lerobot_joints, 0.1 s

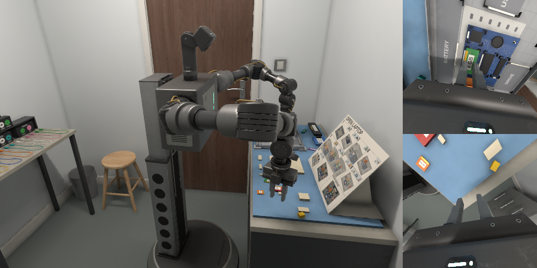R joints 108 37 -118 121 -68 4 102, 453 -258 905, 0 0 -100, 93 -36 0, 31. L joints 103 58 -120 98 -70 4 44, 487 465 863, 0 0 -100, -99 -10 0, 13. Torso joints 705. Base. Camera 415 -1077 1509, -27 88 -40, 96 27 -4
{"right_j1.pos": 107.7, "right_j2.pos": 37.0, "right_j3.pos": -117.6, "right_j4.pos": 120.8, "right_j5.pos": -68.4, "right_j6.pos": 3.5, "right_j7.pos": 102.5, "right_grip.pos": 28, "left_j1.pos": 102.8, "left_j2.pos": 58.4, "left_j3.pos": -119.7, "left_j4.pos": 97.9, "left_j5.pos": -70.5, "left_j6.pos": 3.9, "left_j7.pos": 44.5, "left_grip.pos": 12, "t1.pos": 704.8, "forward.pos": 0.0, "left.pos": 0.0, "turn_left.pos": 0.0}

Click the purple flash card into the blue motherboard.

{"right_j1.pos": 107.6, "right_j2.pos": 37.0, "right_j3.pos": -117.7, "right_j4.pos": 120.8, "right_j5.pos": -68.4, "right_j6.pos": 3.4, "right_j7.pos": 102.5, "right_grip.pos": 28, "left_j1.pos": 103.0, "left_j2.pos": 58.2, "left_j3.pos": -119.5, "left_j4.pos": 97.8, "left_j5.pos": -70.8, "left_j6.pos": 4.1, "left_j7.pos": 45.1, "left_grip.pos": 12, "t1.pos": 704.8, "forward.pos": 0.0, "left.pos": 0.0, "turn_left.pos": 0.0}
